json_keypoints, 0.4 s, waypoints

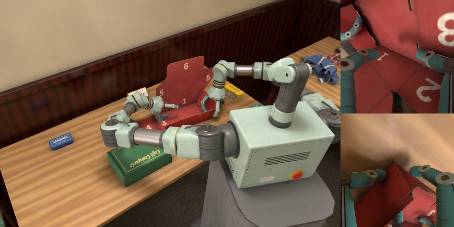R 505 35 809, -21 17 -96, -43 87 24, 51, tips 0 -30 138, 29 16 145, -31 20 145. L 557 256 830, 36 -73 -58, -32 49 -81, 69, tips 0 45 147, 39 -23 147, -32 -18 148. Base. Camera -541 458 1796, 73 -14 -67, -18 -98 0
{"right": {"points": [529.4, 14.6, 925.1, 519.8, 4.1, 800.9, 489.6, 65.6, 818.1], "thumb": [0.0, -29.9, 137.5], "index": [28.7, 16.5, 144.8], "middle": [-31.2, 19.8, 145.4]}, "left": {"points": [513.9, 342.9, 900.6, 542.7, 277.4, 794.6, 571.1, 233.7, 866.4], "thumb": [0.0, 45.3, 146.7], "index": [39.2, -22.6, 146.9], "middle": [-31.8, -17.8, 148.4]}, "base": [0.0, 0.0, 0.000]}

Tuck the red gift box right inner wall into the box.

{"right": {"points": [532.8, 13.9, 922.7, 514.5, 8.9, 801.6, 493.5, 52.9, 813.4], "thumb": [0.0, -26.7, 136.1], "index": [19.5, 11.8, 141.7], "middle": [-20.1, 11.8, 141.9]}, "left": {"points": [511.9, 340.2, 888.0, 537.5, 276.8, 776.7, 570.9, 226.9, 860.5], "thumb": [0.0, 70.8, 146.2], "index": [38.5, -22.8, 146.7], "middle": [-26.7, -16.4, 147.5]}, "base": [0.0, 0.1, 0.000]}
